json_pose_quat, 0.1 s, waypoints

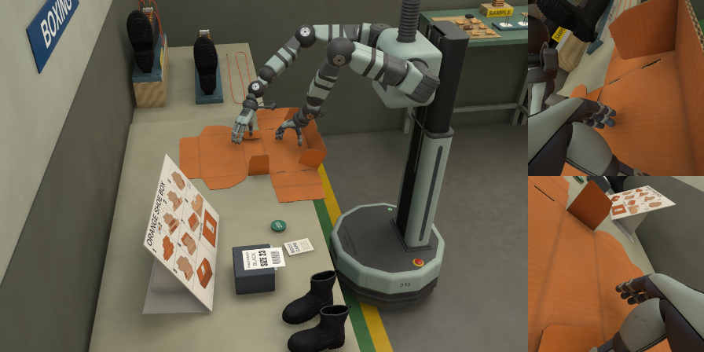R 645 -68 808, 11 14 -98, 59 79 18, 81, tips 13 -11 102, 18 89 104, 3 90 105, -11 90 102. L 465 -29 805, 3 -1 -100, -67 74 -3, 79, tips 13 7 103, 17 -89 104, 5 -81 108, -11 -90 103. Base. Camera 790 1695 1890, -10 -81 -58, -99 13 -1
{"right": {"position": [0.645, -0.068, 0.808], "rotation": [0.029, 0.314, 0.945, 0.084], "gripper": 0.081, "thumb": [0.013, -0.011, 0.102], "index": [0.018, 0.089, 0.104], "middle": [0.003, 0.090, 0.105], "ring": [-0.011, 0.090, 0.102]}, "left": {"position": [0.465, -0.029, 0.805], "rotation": [0.011, -0.359, 0.933, -0.010], "gripper": 0.079, "thumb": [0.013, 0.007, 0.103], "index": [0.017, -0.089, 0.104], "middle": [0.005, -0.081, 0.108], "ring": [-0.011, -0.090, 0.103]}, "base": [0.000, 0.000, 0.000]}

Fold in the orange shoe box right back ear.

{"right": {"position": [0.644, -0.068, 0.805], "rotation": [0.029, 0.315, 0.945, 0.087], "thumb": [0.013, -0.008, 0.103], "index": [0.018, 0.089, 0.105], "middle": [0.004, 0.088, 0.105]}, "left": {"position": [0.483, -0.045, 0.810], "rotation": [0.007, -0.294, 0.956, 0.001], "gripper": 0.081, "thumb": [0.013, 0.009, 0.103], "index": [0.018, -0.091, 0.104], "middle": [0.004, -0.087, 0.106], "ring": [-0.011, -0.090, 0.102]}}
